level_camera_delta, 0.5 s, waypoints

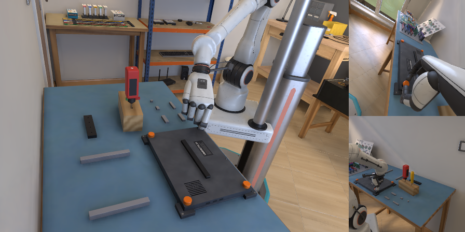R 159 505 770, 0 100 0, -2 0 -100, 6, tips 24 47 154, 25 85 156, 9 63 91, -14 60 82, -31 58 74. Base. Camera 1345, 7 52 85, 99 -13 0

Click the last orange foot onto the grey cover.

R499511499500500500494t500503499i500498499m500500500r500500500l501500501 B500500500
